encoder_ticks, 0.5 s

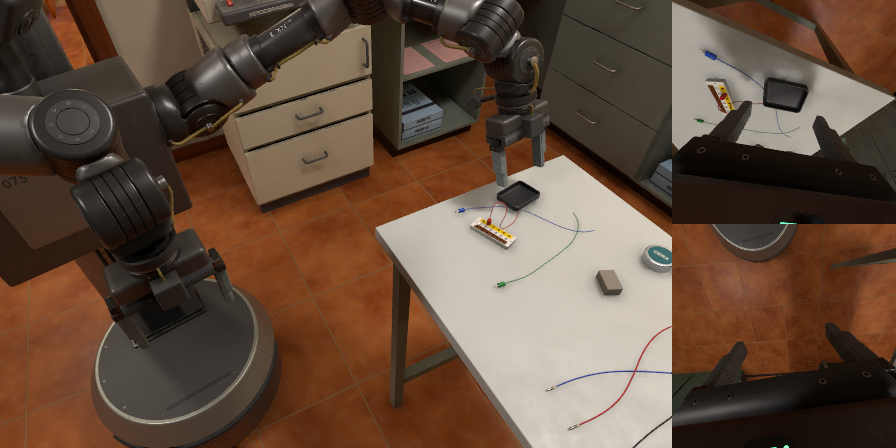R joints 138 -15 -119 78 -56 54 -172, 480 77 149, 0 0 -100, 0 100 0, 110. L joints -23 119 1 70 -52 34 93, 477 728 68, 34 0 -94, 0 100 0, 86. Torso joints 512. Camera 899 96 672, -61 32 -72, 53 84 -7
3622,1881,692,2940,1415,2660,87,110,1786,3400,2061,2846,1452,2436,3111,86,512

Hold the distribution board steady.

3622,1881,692,2940,1415,2659,87,110,1729,3367,2091,2859,1495,2391,3141,86,512
